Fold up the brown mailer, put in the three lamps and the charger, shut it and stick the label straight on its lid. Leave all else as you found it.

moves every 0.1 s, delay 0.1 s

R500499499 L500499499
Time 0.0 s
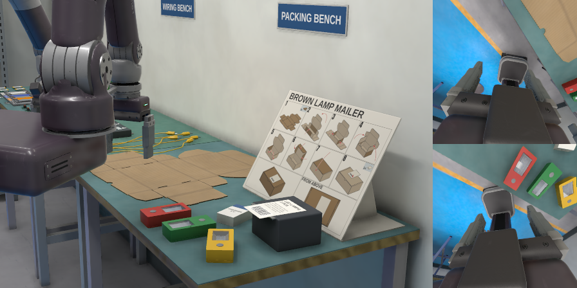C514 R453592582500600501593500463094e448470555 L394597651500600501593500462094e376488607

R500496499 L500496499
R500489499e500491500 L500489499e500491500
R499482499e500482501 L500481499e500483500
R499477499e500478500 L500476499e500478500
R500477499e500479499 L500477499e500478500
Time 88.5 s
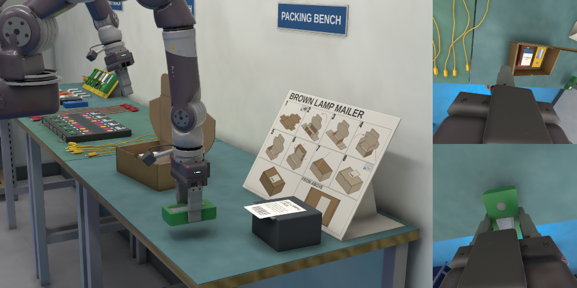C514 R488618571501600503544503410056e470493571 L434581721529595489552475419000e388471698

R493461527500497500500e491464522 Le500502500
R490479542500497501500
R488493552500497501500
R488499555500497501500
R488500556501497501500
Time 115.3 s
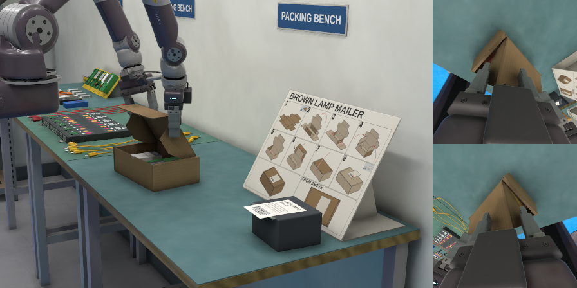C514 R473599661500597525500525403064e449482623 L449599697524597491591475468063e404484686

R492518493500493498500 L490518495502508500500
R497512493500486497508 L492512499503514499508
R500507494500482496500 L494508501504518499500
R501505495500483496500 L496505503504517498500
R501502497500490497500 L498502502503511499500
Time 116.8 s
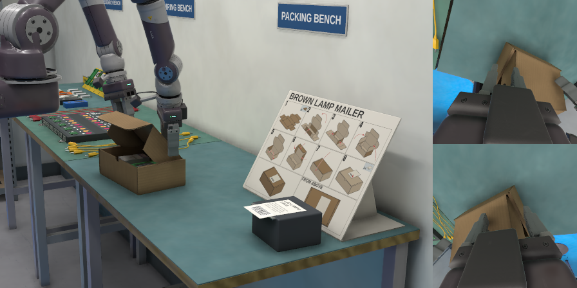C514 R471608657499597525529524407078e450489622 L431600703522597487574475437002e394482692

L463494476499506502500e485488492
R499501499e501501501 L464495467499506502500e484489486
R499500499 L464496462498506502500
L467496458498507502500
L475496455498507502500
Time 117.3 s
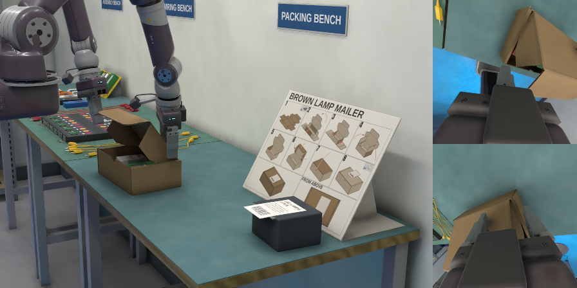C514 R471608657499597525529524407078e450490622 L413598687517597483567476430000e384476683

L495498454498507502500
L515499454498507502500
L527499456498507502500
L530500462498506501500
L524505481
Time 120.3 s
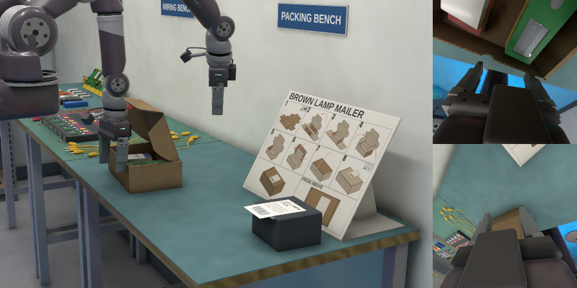C514 R504579658499597525500525403061e458481614 L434620654494600496558500419092e422495657

L522499517
L520499515
L516499512
L510497510
L492484510
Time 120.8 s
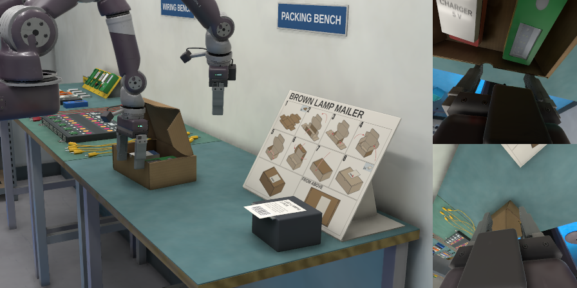C514 R504580658499597525500525403061e458481614 L444620662494600496558500419092e423498662

L475471513500500500492
L471467523500497499500
L475469534499493497483
L479472540498490497500
L482473542498489496491
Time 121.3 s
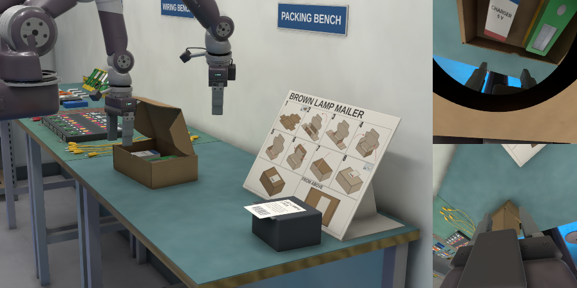C514 R504580658499597525500525403061e458481614 L433605676499600494565496424075e413481674

L482473542498488496500e474475533
L482473542498488496496e472477531
L484473543498487496500e471479528
L488474543499487496500
L498474543499487495500
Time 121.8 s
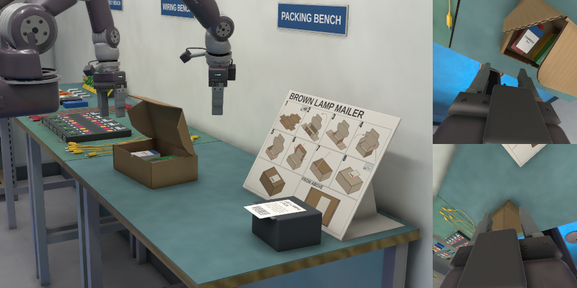C514 R504580659499597525500525403061e458480615 L425590699509599491580487441062e398469690

L510475543498488495500
L522477540498488496500
L531481537499487496500
L538487533499487495500
L541492530498488495500
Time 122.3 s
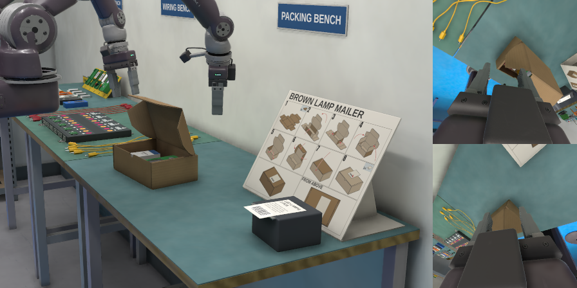C514 R504580659499597525500525403061e458480615 L438580720519598490590478461062e393470697

L544498527499492497500
L543502522500497498500
L527502513
L510500503
hold
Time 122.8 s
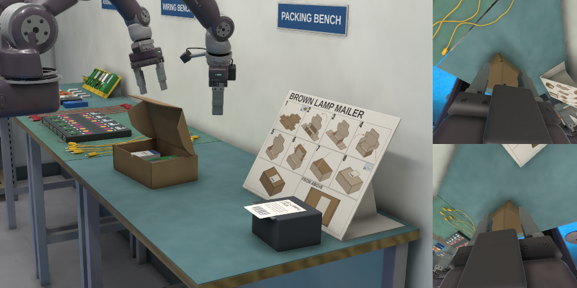C514 R504580659499597525500525403061e458480615 L454580730522597490591476468062e400480700

hold
hold
hold
R483507506 L496508487
R465515512 L492517474
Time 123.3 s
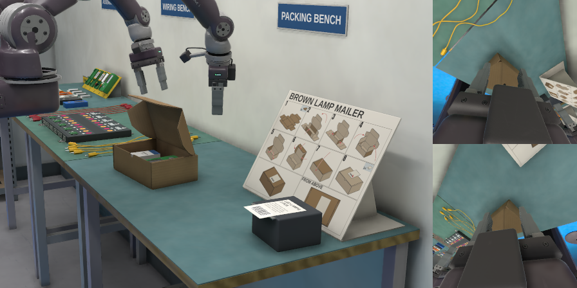C514 R502581660499597525500525403061e457480615 L454581727523597491591475468062e400480700

R459519515 L493520467
R462519516500501500500 L497518468
R472515510 L498512475
R482507504 L498506482
R487501503 L499502486
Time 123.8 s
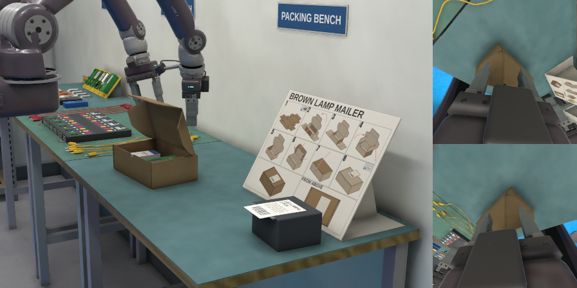C514 R485589666500597525499525403061e451480622 L452589713523597491591475468062e403479694

R489499504 L501500488
R490499506 L502499488
R490500507 L503499488
R490501507 L503500489
R491502505 L502501490
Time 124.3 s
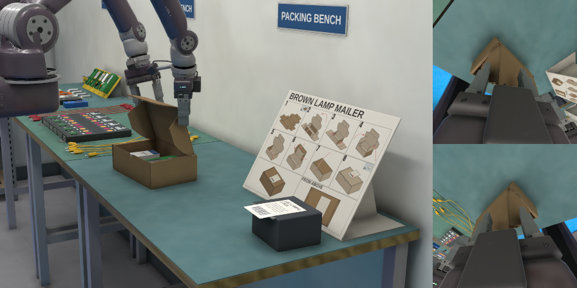C514 R480590669500597525499525403061e449479624 L453590708523597491591475467063e405479691

R490505500 L496505490
R488509494 L490509489
R486514491 L487514489
R486516490 L486517489
R486519491 L486519490
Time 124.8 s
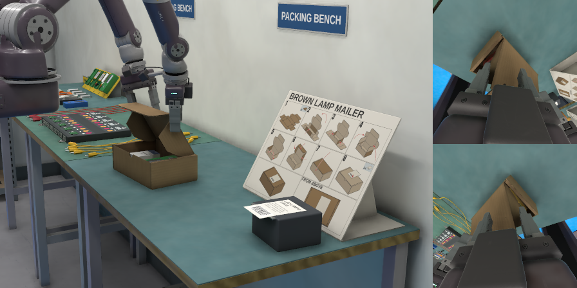C514 R474596667500597525499525403061e448481625 L449596703523597491591475467063e406480690

R488520492 L488520491
R490519494 L490520493
R493517495 L492517495
R495513497 L495513496
R496508498500499500517 L497508497500501500512
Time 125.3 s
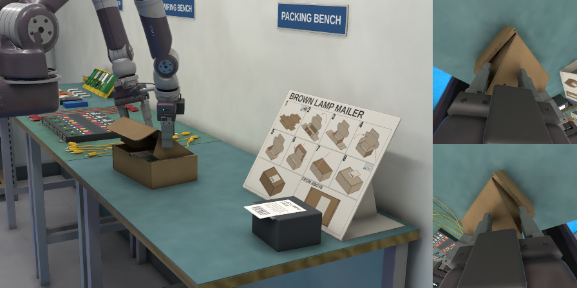C514 R469605664500597525499525403061e448487626 L445605700523597491591475467063e408486692

R499505501500492498500 L499505499502508499500
R502504503500486497527 L500502502504514498510
R505503505501483496500 L499499506504517498500
R507503507501482495504 L496496511504517499478
R507503509500482495500 L484489522502514500500
